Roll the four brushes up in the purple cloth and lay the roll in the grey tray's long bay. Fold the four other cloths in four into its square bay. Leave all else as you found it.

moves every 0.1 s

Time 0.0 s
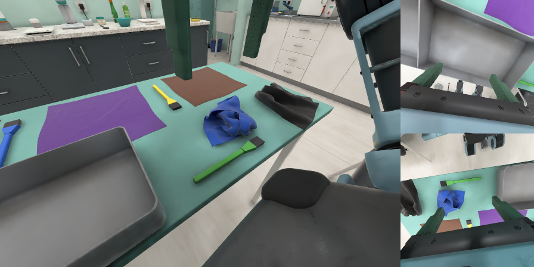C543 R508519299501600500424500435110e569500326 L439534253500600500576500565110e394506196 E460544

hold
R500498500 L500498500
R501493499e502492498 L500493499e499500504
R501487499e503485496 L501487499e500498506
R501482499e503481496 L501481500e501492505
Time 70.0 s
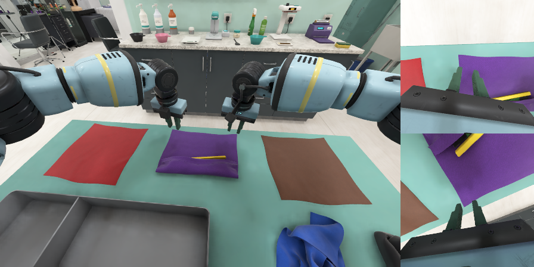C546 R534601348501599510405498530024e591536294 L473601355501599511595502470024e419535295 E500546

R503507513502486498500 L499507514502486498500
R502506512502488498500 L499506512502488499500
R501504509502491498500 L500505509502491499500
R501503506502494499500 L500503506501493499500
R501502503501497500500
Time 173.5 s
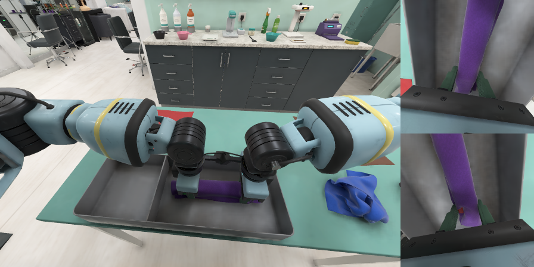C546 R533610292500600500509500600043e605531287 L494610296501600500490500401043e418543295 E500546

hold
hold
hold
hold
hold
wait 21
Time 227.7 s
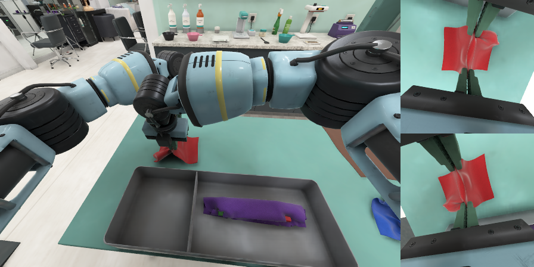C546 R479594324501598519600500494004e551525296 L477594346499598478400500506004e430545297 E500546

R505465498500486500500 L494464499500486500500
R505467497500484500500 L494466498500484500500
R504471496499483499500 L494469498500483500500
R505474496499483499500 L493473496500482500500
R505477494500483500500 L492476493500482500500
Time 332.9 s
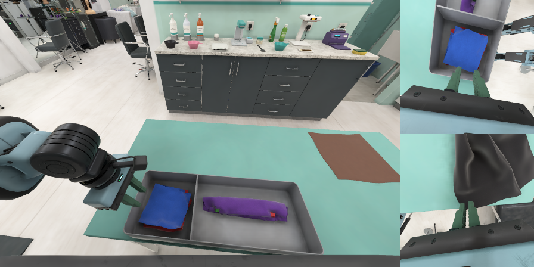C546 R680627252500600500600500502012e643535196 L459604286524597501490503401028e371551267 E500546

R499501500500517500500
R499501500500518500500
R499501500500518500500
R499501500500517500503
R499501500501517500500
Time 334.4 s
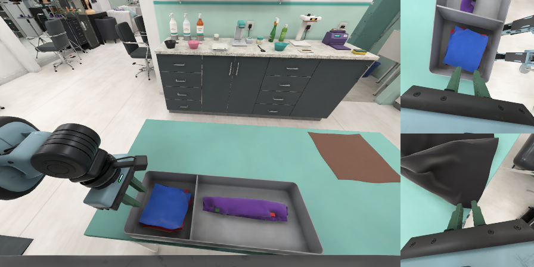C546 R679628252500600500557500418021e644532198 L459604286524597501490503401028e371551267 E500546

R499501500500517500504e500501500
R499501500500517500500
R499500500500517500500
R499500500500516500500
R499501501500513500500
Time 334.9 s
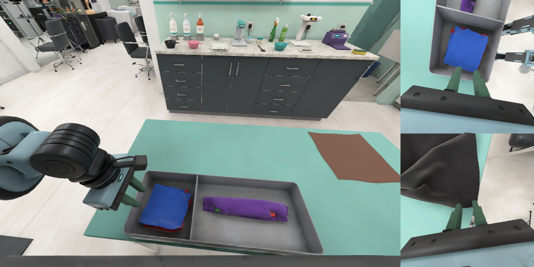C546 R678628252500600500529500404025e643532198 L459604286524597501490503401028e371551267 E500546

R500501501500510500500
R500500500500507500500
R500500500
R500500500500501500500
hold
hold
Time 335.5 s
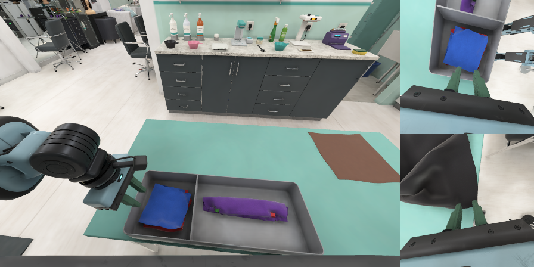C546 R678629252501600500520500402025e644531198 L459604286524597501490503401028e371551267 E500546

R499507500
R498513500500500501500
R499510500
R500503500
hold
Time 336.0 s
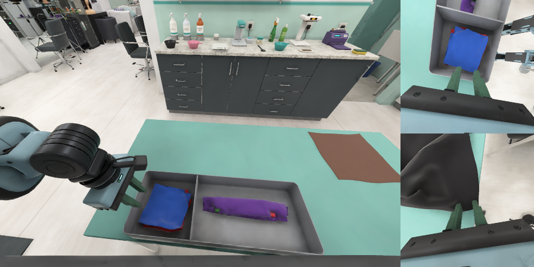C546 R678632252500600500520500402025e644533200 L459604286524597501490503401028e371551267 E500546

hold
hold
R500501500
R500502500
R500503500
R500503500
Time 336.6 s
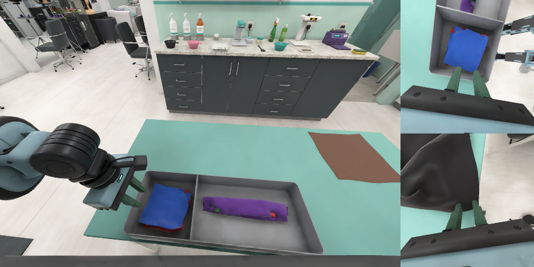C546 R678633252500600500520500402025e644533200 L459604286524597501490503401028e371551267 E500546

R500503500
R500504500
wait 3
R500503500499500500500
R500503501499500500497
R499503502
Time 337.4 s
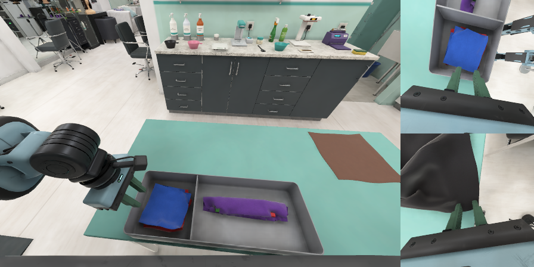C546 R678633252500600499520499402022e645533201 L459604286524597501490503401028e371551267 E500546

R499503503500500500495
R499503504
R499503504500500500496
R499503504
R499503504500500500496
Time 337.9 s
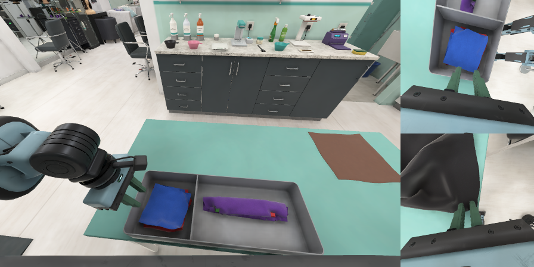C546 R678633253500600499520499402013e645533202 L459604286524597501490503401028e371551267 E500546

R499503504
R499503503500500501497
hold
R499503501500500500497
hold
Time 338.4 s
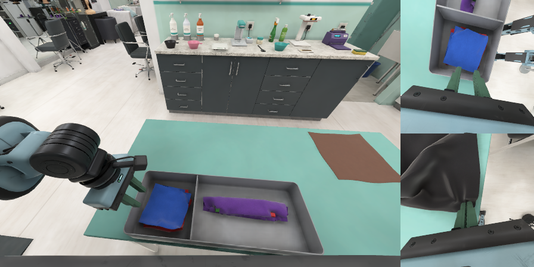C546 R677633254500600498520498402002e645534202 L459604286524597501490503401028e371551267 E500546

hold
R500492502501499500504 L501499501
R499480503501498501500 L500499502
R499466504500497501500 L500499503501501500500
R498458506500496500500 L499498503
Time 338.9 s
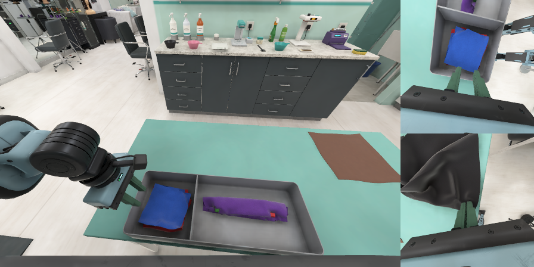C546 R677625255500600499523499403002e644531199 L459604287524597501490503401028e371551267 E500546

R498455507500495500500 L499497504
R498455508500494500500e496493490 L500497505
R497455510501493501500 L500498506
R496455511501493501500 L500497506
R493457513501492500500 L499497506501501500500
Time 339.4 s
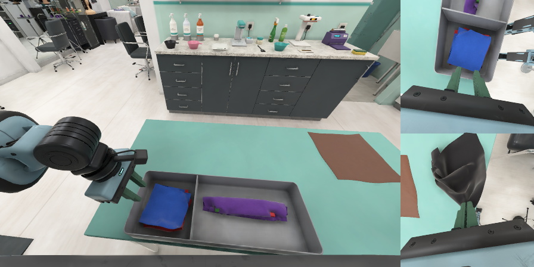C546 R675601261499600500533501406002e641526195 L459603290524597501490504401028e371551268 E500546

R490457515502491499500 L499496507
R485459516502490500500e499498499 L499496508501500499500
R481462518502490500500e500500501 L500495508
R478465520503490499500e500500502 L500495508500500499500
R475467520504489499500 L500495509500501498500
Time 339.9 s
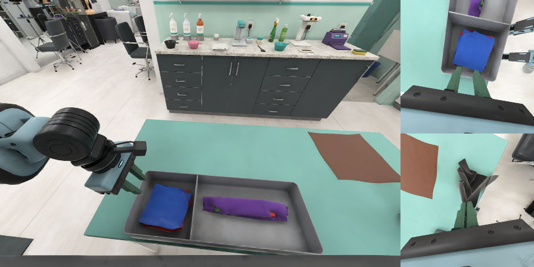C546 R667579269501600505550504413002e641524195 L458600294525597502489505401028e371550268 E500546

R472468520504489499500 L499495509
R471469521504489499500 L499495509501500498500
R470472522504488499500 L500496510501500498500
R469474523504488499500 L500496510
R469475524504488499500 L500496511500501498500
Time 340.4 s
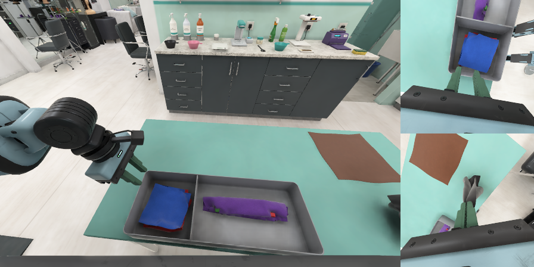C546 R651563281502599512567508427002e642524200 L458597299528596503488506401028e371549268 E500546

R468476525504487498500e509513525 L499497512500501497500
R467478526504487497500e509515529 L498498512500501497500
R468480525504488497500e506508530 L499498512501501497500
R473485521503490497500e505509528 L499498510
R478489516503492498500e504512526 L499498508500501498500
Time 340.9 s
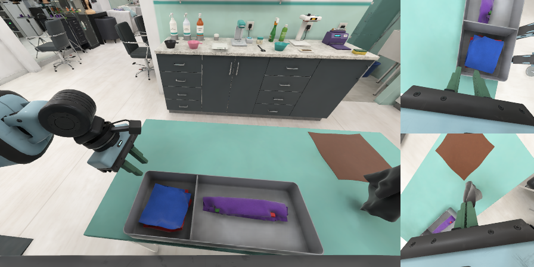C546 R634552294503598519582508444002e646530215 L457596305533594503487508401028e371550267 E500546

R482491514503493498500e502506519 L500499507500501498500
R482491514503493498500e497485509 L500499508500501498500
R478488517503492497500e492465503 L499498509500501497500
R473487520504490497500e489460505 L499499510500501497500
R468487523504488497500e487462509 L499498512500501497500
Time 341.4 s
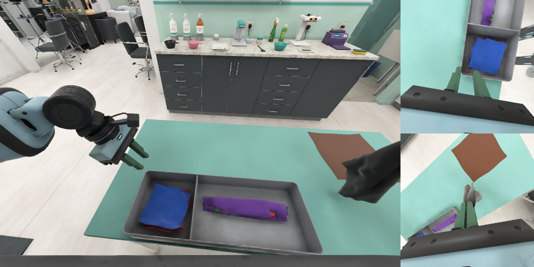C546 R623546303505597525590506458002e643520221 L457595310537593502485508401028e371550268 E500546

R464488526504487498500 L500498514500501496500
R462490527504486498500 L500498515500501495500
R460491526505485499500 L501497515501501495500
R460494525504485500500 L502497515500502496500e503499504
R460495526504485501500 L502497515499502496500e505499506
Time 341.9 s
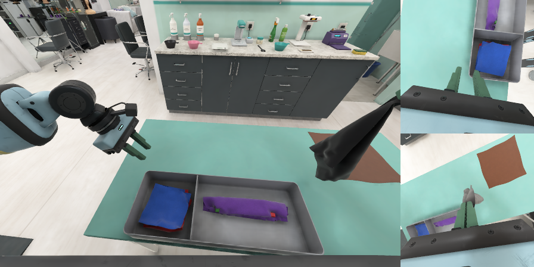C546 R602542316501595531598505483002e635503230 L457594317544590501483509402028e372551269 E500546

R460495527504484501500 L503497516499502495500e505501506
R459495526503484501500 L504498516499502495500
R459495524503484501500 L505497516499501495500
R458496523504484501500 L505496516499501495500
R457497521504484501500 L505497515499502495500
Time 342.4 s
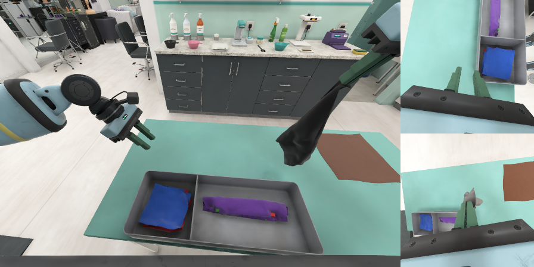C546 R579540329490593534599506512002e625494243 L459592326552585497481509402028e376552273 E500546

R456497519504484501500 L506498514499502494500
R456498517504484502500 L507498514498502494500
R455498515503485502500 L507499513498502493500
R454498513503485502500e483499525 L508499512499502493500
R453499512503485503500e485503526 L508498511499502493500
